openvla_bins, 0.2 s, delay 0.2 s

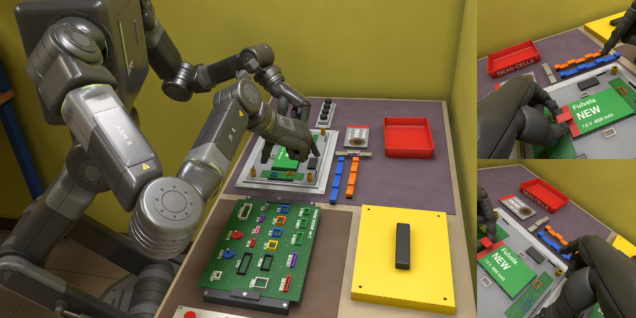R 116 -7 1069, 8 65 76, 99 -12 0, 72, tips 15 -12 123, 15 105 124, 6 44 74, -10 40 66, -22 39 60. L 139 -60 1217, -1 99 11, -94 -4 33, 2, tips 16 -34 125, 16 -59 126, 7 -45 63, -10 -43 56, -22 -42 51. Base. Camera 636, -10 -84 -53

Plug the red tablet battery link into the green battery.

132 130 124 127 129 130 121 128 131 128 128 121 127 128 128 128 128 128 128 128 128 128 129 131 130 129 129 126 0 128 128 128 128 128 128 128 128 128 128 128 128 128 128 128 128 128 128
